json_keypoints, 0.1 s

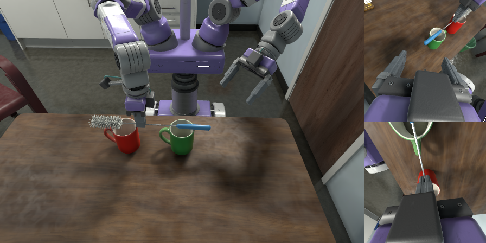R 600 -125 869, 0 -5 -100, 100 -1 0, 3. L 534 164 944, 49 -58 -65, -77 -64 0, 94. Camera 1063 15 1369, -68 -2 -73, -3 100 0
{"right": {"points": [599.6, -119.7, 988.4, 588.4, -125.3, 868.5, 610.9, -125.4, 868.5]}, "left": {"points": [475.0, 234.6, 1022.1, 489.9, 127.8, 944.5, 577.3, 201.0, 944.3]}}

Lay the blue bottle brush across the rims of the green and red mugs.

{"right": {"points": [599.7, -119.0, 986.9, 571.9, -125.1, 867.0, 627.5, -125.5, 867.0]}, "left": {"points": [475.2, 234.7, 1022.0, 490.1, 128.0, 944.4, 577.5, 201.2, 944.1]}}
